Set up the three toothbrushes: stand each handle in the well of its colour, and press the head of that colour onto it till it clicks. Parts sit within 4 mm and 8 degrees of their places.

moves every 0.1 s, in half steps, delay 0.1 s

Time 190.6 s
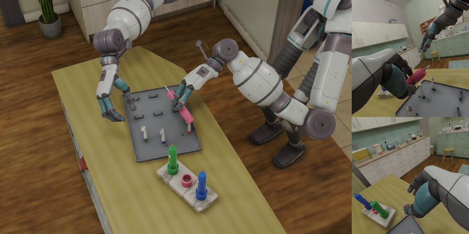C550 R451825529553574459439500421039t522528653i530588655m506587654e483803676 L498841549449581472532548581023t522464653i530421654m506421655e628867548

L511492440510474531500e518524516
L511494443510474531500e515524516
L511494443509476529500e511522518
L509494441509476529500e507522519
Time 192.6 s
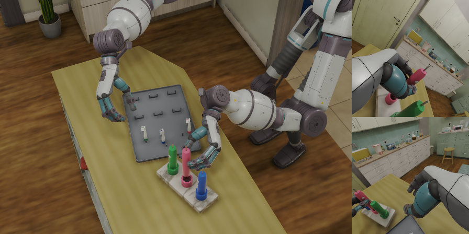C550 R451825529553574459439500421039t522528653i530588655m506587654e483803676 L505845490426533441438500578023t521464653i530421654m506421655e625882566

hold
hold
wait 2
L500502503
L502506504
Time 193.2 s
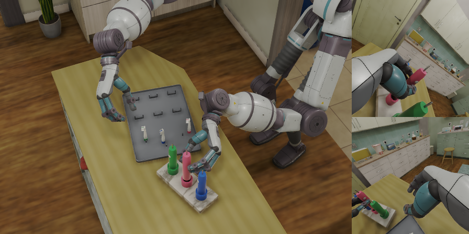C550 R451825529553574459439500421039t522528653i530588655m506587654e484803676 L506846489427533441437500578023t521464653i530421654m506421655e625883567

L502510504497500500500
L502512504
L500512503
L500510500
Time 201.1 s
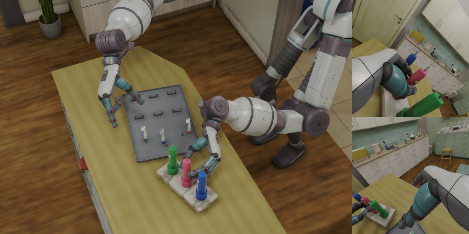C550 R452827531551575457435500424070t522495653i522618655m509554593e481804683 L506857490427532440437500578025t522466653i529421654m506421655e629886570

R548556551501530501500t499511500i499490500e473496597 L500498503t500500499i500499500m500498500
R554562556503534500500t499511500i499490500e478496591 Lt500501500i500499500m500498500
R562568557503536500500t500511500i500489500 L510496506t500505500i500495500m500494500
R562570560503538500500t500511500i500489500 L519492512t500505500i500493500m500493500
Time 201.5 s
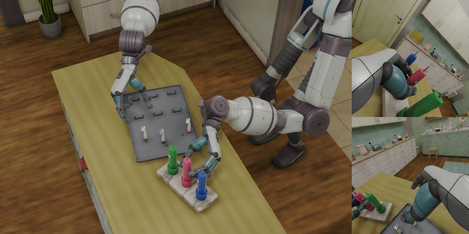C550 R462839541539576448420500440050t521509653i521605655m509554593e476804702 L506857490426532440437500578028t522468653i529419654m506419655e629886570

R562572557503538500500t500511500i501489500 L535482523501502499500e531506495
R557574550501536501500t500510500i501489500 L550468525501506499500t500501500e547504489
R546576530501528501500t500509500i501489500 L560448505501516493500e565490466
R533572508503518500500t500509500i501489500 L561426477501526487500e576468439
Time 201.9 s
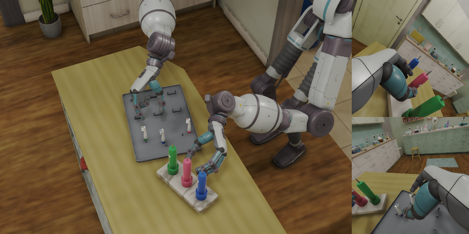C550 R473854552524576440407499462030t521522653i522591655m509554593e477815710 L514852495425533443439501580039t522472653i529413655m506412655e638887567

R518560492503508500500t500509500i500495500 L558416455500532484500e584446417
R508544488t500509500i500495500 L556418448502536483500e591434412
R501522493t500501500i500497500m500500499 L555422447502538483500e594424415
Rt500499500i500499500m500500499 L555426447502540483500e597418421
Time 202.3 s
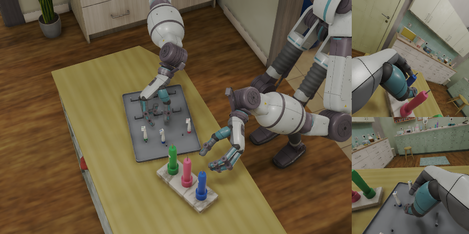C550 R476865550521577440405500467016t521532653i523583655m509554593e479820707 L525836487418542460459506591039t522472653i529413655m506412655e655874551

Rt500501500i500499500m499500500 L555434447502540483500e598412426
Ri500498500m500500501 L555442447502540483500e597406433
Rt501509498i501492498m500500498 L553452446502538483500e596404443
Rt500502500i500499500m501500500 L553460446502538483500
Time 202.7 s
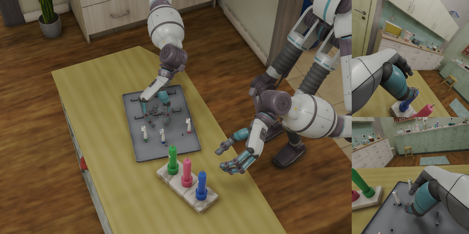C550 R476865551521577440405500467014t521533653i523581655m508554593e479820707 L536824478417553483485508599039t522472653i529413655m506412655e674856537

Rt500501500i500502500 L553470446503538484500
Rm500500501 L553478446503538484500
L552490444502538483500
L552502444502538483500
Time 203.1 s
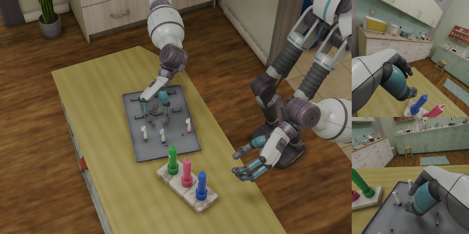C550 R476865551521577440405500467012t521535653i523581654m509554593e479820707 L546819468422562505512507599039t522472653i529413655m506412655e688839531

L552514444503538484500
L552522444502538486500
L547526450502534486500
L538526457501530487500
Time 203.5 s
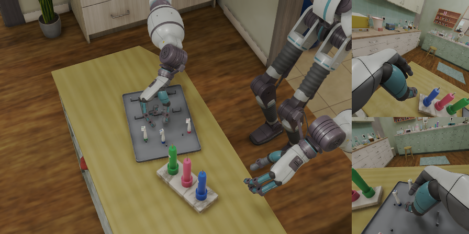C550 R476865551521577440405500467012t521535653i523581654m509554593e479820707 L557822458433570526538503592039t522472653i529413655m506412655e691831528

L528522469501522490500
L519514479501516493500
L511506491
L504502498499502499500
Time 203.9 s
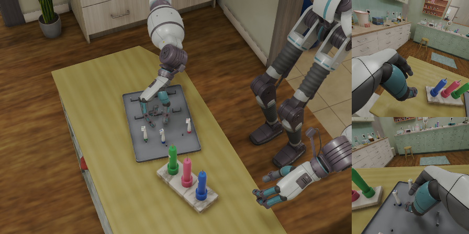C550 R476865551521577440405500467012t521535653i523581654m509554593e479820707 L563826453442574536551499586039t522472653i529413655m506412655e687829527

hold
hold
R502506491
R505512483499502499500
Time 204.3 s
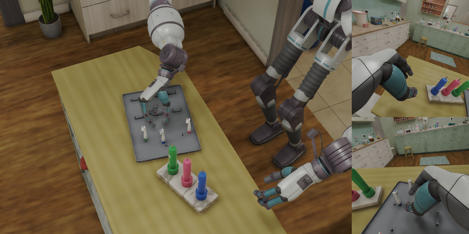C550 R476865551521577440405500467012t521535653i523581654m509554593e479820707 L563826453443574535552500586039t522472653i529413655m506412655e688829527

R510520471
R512522465
R513522464e511512464
R512520468e509510465
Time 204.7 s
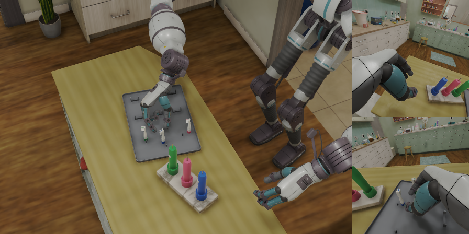C550 R478869544521576439405500468012t521535653i523581654m509554593e481824700 L563826453443574535551500586039t522472653i529413655m506412655e688829527

R508516473e508508473
R507516480e507510477 L500500500
R503506487
hold
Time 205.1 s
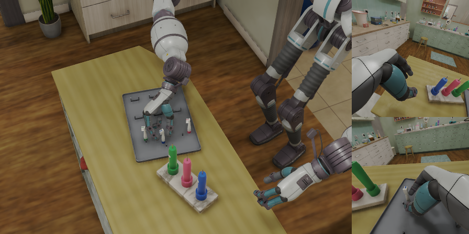C550 R480872539521577439405500468012t521535653i523581654m509554593e482825696 L563826453443574535551500586039t522472653i529413655m506412655e688829527

hold
Rt500502500
Rt500505500i500497500
hold
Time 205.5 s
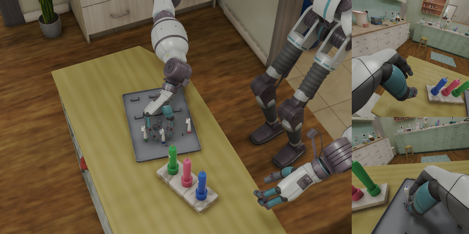C550 R480872539520576439405500468010t522537653i523580654m509554593e482825696 L563826453443574535551500586039t522472653i529413655m506412655e688829527

Rt500504500i500497500
Rt500504500i500497500
Ri501497500
Rt500504500i501496500
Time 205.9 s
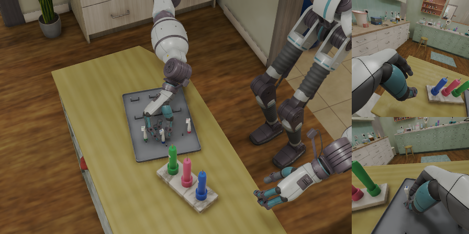C550 R480872539520576439405500468003t522542653i524576655m509554593e482825696 L563826453443574535551500586039t522472653i529413655m506412655e688829527

Rt499504500
Rt500504500i500497500
Rt500499500i500501500
Rt500503499i500497499m500500499
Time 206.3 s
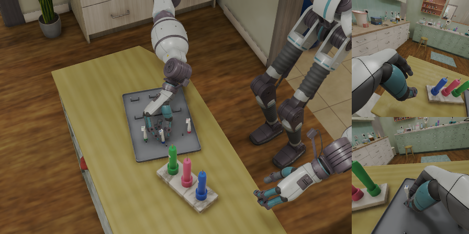C550 R480872539520576439405500468000t522545653i524574655m509554593e482825696 L563826453443574535551500586039t522472653i529413655m506412655e688829527

Rt501507497i501492497m500500496
Rt501511497i501489497
R500488500t501510497m500500496
R500472500m500500496
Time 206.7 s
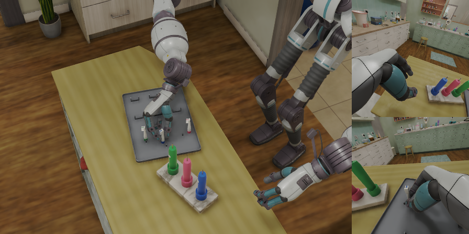C550 R480872539521577439405500468000t521546653i524573654m509554589e482825696 L563826453443574535551499586039t522472653i529413655m506412655e688830527

R500448500t501510497m500500496e492472501
R504434496500498500500m500500496e490460496
R518422476500494500500m500500496e493456478
R538422454500490500500e500458457
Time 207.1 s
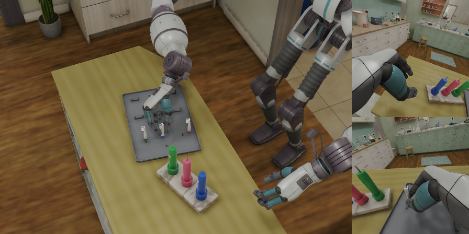C550 R481859538521576439406500467000t521546653i524572654m509555583e481818694 L563826453443574535551500586039t522472653i529413655m506412655e688829527

R554432436500488500500m500500496e508462437
R559440427500488500500e514466430
R564448425500488500500e518470428
R564446425500488500500t502510497m500501498e522470424
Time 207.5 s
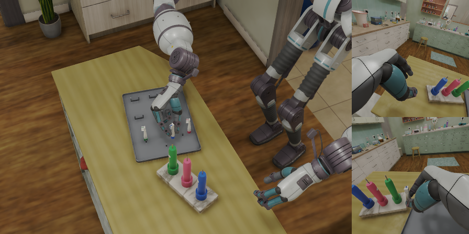C550 R493846524527576441409500459000t521546653i524572654m509555580e483811681 L563826453443574535551499586039t522472653i529413655m506412655e688829527

R562448427500488500500e525472426
R564448425500488500500e529470425
R564446425499488501500e532468424
R564448425499488501500e535470427
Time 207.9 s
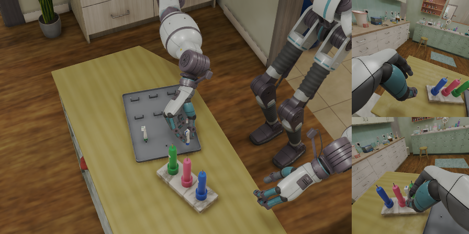C550 R507836509532576444413500451000t521546653i524572654m509556578e489805665 L563826453443574535551500586039t522472653i529413655m506412655e688829527

R562448424500488500500e541468424
R559448421500488500500e545468425
R546452418500490500500e551470425
R529464416499492501500e555476426
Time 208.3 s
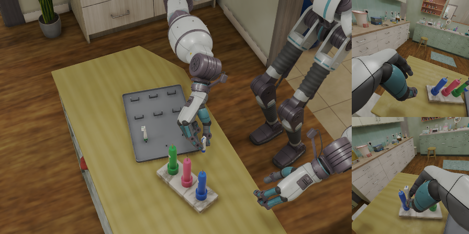C550 R518826493536577447417501444000t521546653i524572654m509556578e498798649 L563826453443574535551499586039t522472653i529413655m506412655e688829527

R498480421497494500500e550474438
R473498434499496499500e541468454
R462508456e529476467
R469504472499500501500
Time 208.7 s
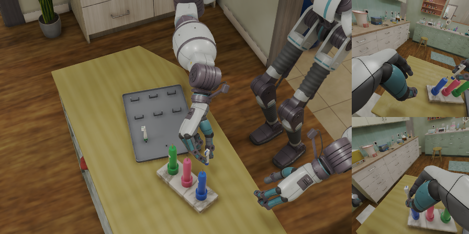C550 R516823479539576449420501440000t521546653i524572654m509556578e507792638 L563827453443574535551499586039t522472653i529413655m506412655e688829527

R481504488
hold
hold
hold
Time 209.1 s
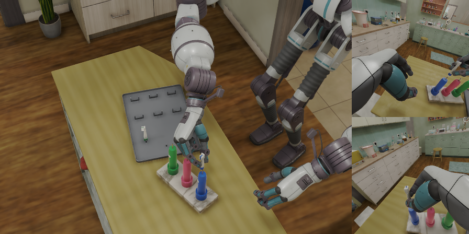C550 R514824477538576448420500441000t521546653i524572654m509556578e509792637 L563826453443574535551500586039t522472653i529413655m506412655e688829527

R500502500t502512496i502489496
R500504500499500499500t503516494i503485494
R503508500498500496500t503517494i503484494
R503510500498500496500
R503512500498500496500
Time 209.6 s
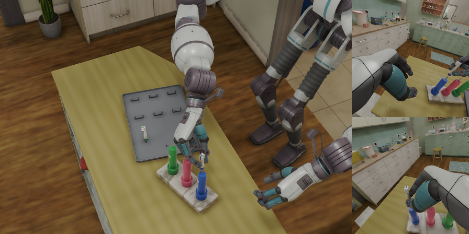C550 R514825477540575448420501441000t521546652i525572654m509556578e508794637 L563826453443574535551500586039t522472653i529413655m506412655e688829527

R501512499
R500512500
R500510500
R500512500
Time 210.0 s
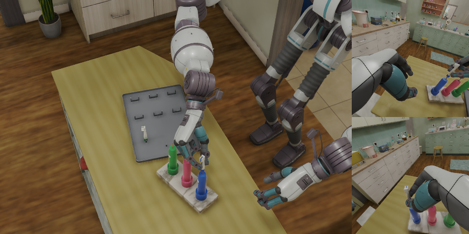C550 R515827477540575447420502441000t521546652i525572654m509556578e508796637 L563826453443574535551500586039t522472653i529413655m506412655e688829527

R500512500
R500512500
R500512500
R501516499
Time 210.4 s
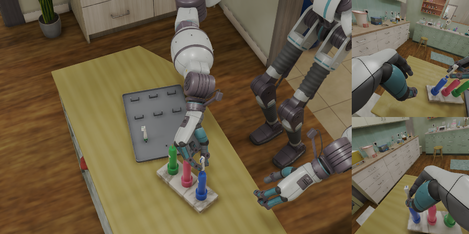C550 R514829477540575447420501441000t522546652i525572654m509556578e508797637 L563826453443574535551500586039t522472653i529413655m506412655e688829527

R501520499
R501522499
R499518499
R499518499
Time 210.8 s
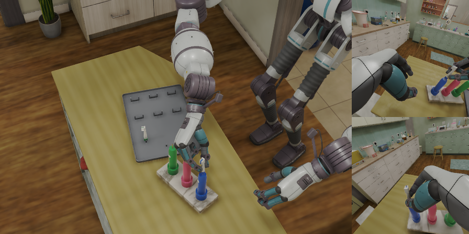C550 R515831477540574447420501441000t522546652i525572654m509556578e508798637 L563826453443574535551500586039t522472653i529413655m506412655e688829527

R500522497
R500526497
R500528497e501504499
R500530497
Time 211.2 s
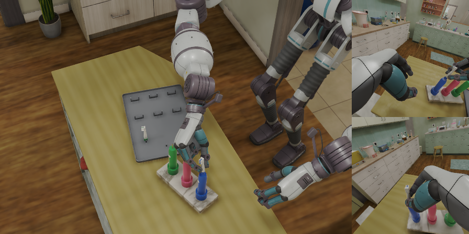C550 R514832478540574446420501441000t524546652i525572654m509556578e508799638 L563826453442574535551500586039t522472653i529413655m506412655e688829527

R501530496
hold
hold
R499508499500500500500
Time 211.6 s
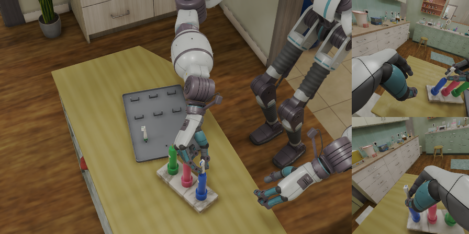C550 R515833478540574446420501441000t524546652i525572654m509556578e508799638 L563826453442574535551500586039t522472653i529413655m506412655e688829527

R499500499t500513496i501488496
R499500499t500504499i500496499
Rt501500500i501500500
Rt501500500i500501500
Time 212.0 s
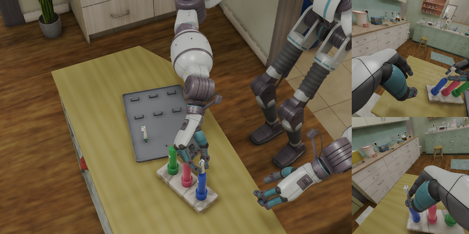C550 R514833477541574446420501441000t523545653i525573654m509556578e508799638 L563826453443574535551500586039t522472653i529413655m506412655e688829527

Rt501499500i500501500
hold
Rt501497500i500502500
Rt500492500i499507500m500499504
Rt499490500i499508500m500499507
Rt498494500i499505500m500500507
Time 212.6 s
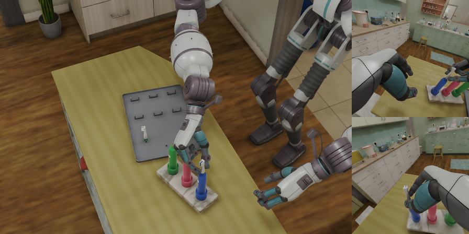C550 R514833477541574446420501441007t524540653i524578654m509555580e508799638 L563826453443574535551500586039t522472653i529413655m506412655e688829527

R500498500i499501500m500500508
R496490504m500500507
R491478513m500500503
R482460524m500500503
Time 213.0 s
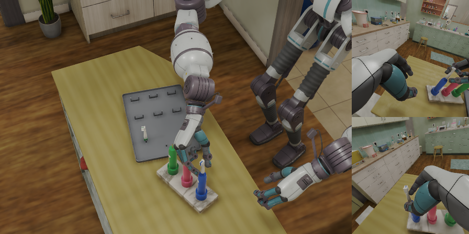C550 R514832478540574446420501441012t522535653i523581654m509554590e507798639 L563826453443574535551500586039t522472653i529413655m506412655e688829527

R475448537e467472535
R469464558500494500500e451480555
R468494578500488500500m500500501e439500577
R466522593500484500500
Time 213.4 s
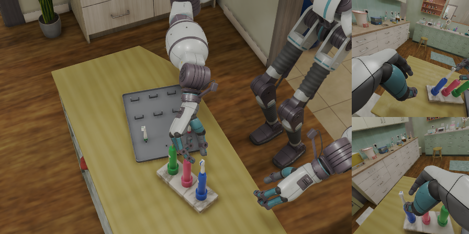C550 R509824487541574447421500439012t522535653i523581654m509554592e498795650 L563826453442574535551500586039t522472653i529413655m506412655e688830527

R469538598500482500500
R472550601503480500500e446534597
R474552602503480500500e452530596
R472550601501480501500e458532599
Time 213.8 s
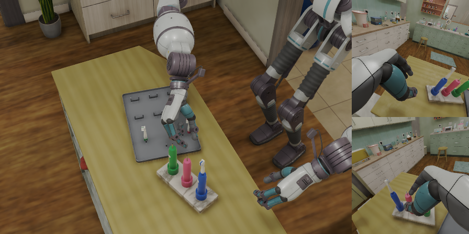C550 R503831507546575452428500430012t522535653i523581654m509554592e486801669 L563826453442574535551500586039t522472653i529413655m506412655e688829527

R472554604501480501500e463534599
R471550602501480499500e469532595
R471550602501480499500e475532595
R472552601503480500500e480532592
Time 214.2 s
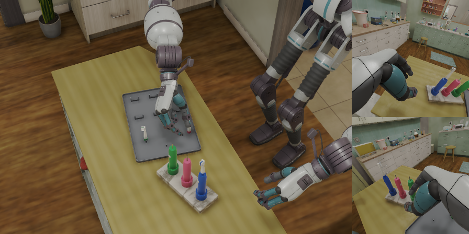C550 R498841528551575459438499422012t522535653i523581654m509554592e480807689 L563826453442574535551500586039t522472653i529413655m506412655e688830527

R473552599501480501500e485532589
R475554598501480501500e490536587
R477560592501482499500e495540578
R489566570501486499500e501540557
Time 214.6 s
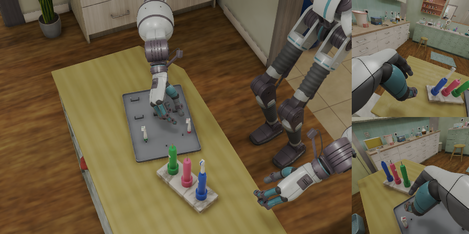C550 R493852548555577466449499414012t522535653i523581654m509554592e477814706 L563826453442574535551500586039t522472653i529413655m506412655e688830527

R500570543501490499500e506538532
R509560516
R510544501
R508520497
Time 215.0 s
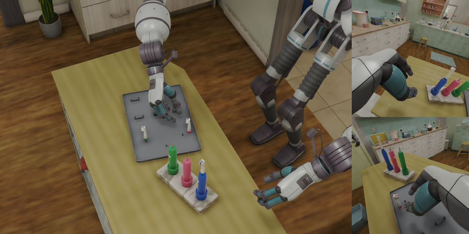C550 R493864556557576470453500412012t522535653i523581654m509554592e479820710 L563826453443574535551500586039t522472653i529413655m506412655e688829527

R504508498
hold
hold
R508506497501498501500
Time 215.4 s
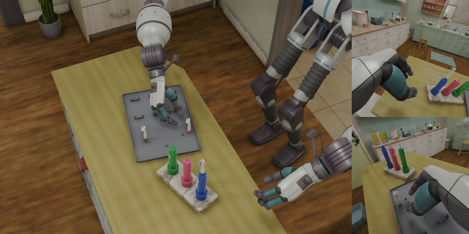C550 R494866556557576470454500411012t522535653i523581654m509554592e479821710 L563826453443574535551500586039t522472653i529413655m506412655e688829527

R517512493
R526516489
R532520485
R533520484
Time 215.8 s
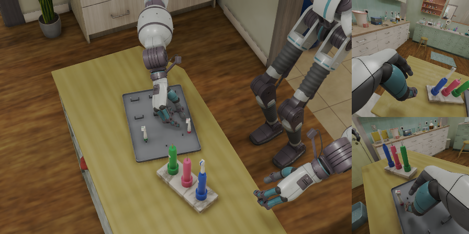C550 R497868554557577471454500411012t522535653i523581654m509554592e479822708 L563826453443574535551500586039t522472653i529413655m506412655e688829527

R530518484
R525514487e501500487
R521514492
R510508495
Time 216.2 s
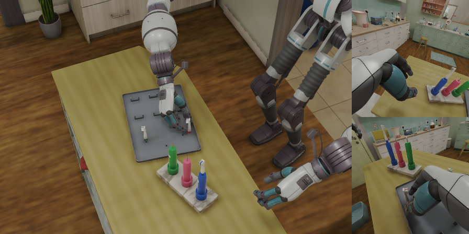C550 R503872551557577471454500411012t522535653i523581654m509554592e480823705 L563826453443574535551499586039t522472653i529413655m506412655e688830527

R504502498
hold
R500500500
Rt499504500i500497500
hold
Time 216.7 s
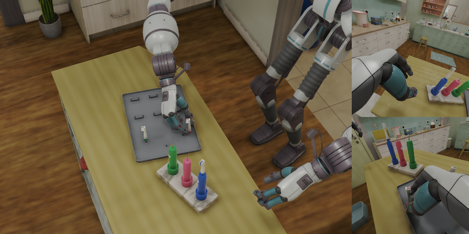C550 R504872551557577471454500411012t522535653i523581654m509554592e480823705 L563826453443574535551500586039t522472653i529413655m506412655e688830527

Ri500497500
Rt500504500i500497500
Ri500497500
Rt500503500i500497500
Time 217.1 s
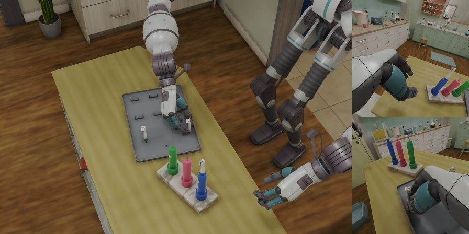C550 R504872551557577471454500411004t521541653i524577655m509554592e480823705 L563826453443574535551500586039t522472653i529413655m506412655e688830527

Rt500504500i500496500
hold
Rt500504500i500496500
Rt500501500i500499500
Rt501505498i501495498m500500499
